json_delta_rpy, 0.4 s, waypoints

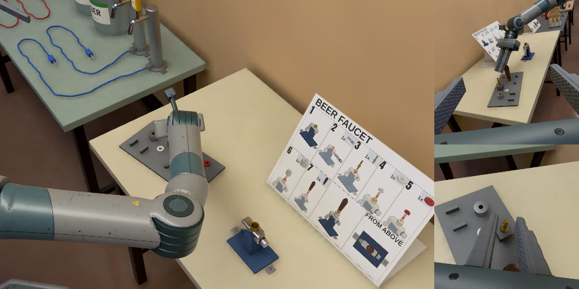R 684 -40 118, 27 66 -71, 93 -38 0, 26. L 408 357 329, 43 -89 -15, -90 -42 -9, 128. Base. Camera 143 -991 1209, 40 55 -73, 81 -59 0

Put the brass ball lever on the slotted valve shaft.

{"right": {"position": {"x": 9.9, "y": 22.5, "z": -50.6}}, "left": {"position": {"x": 0.2, "y": 0.2, "z": -0.2}, "rotation": {"roll": 0.1, "pitch": -0.1, "yaw": 0.0}}}
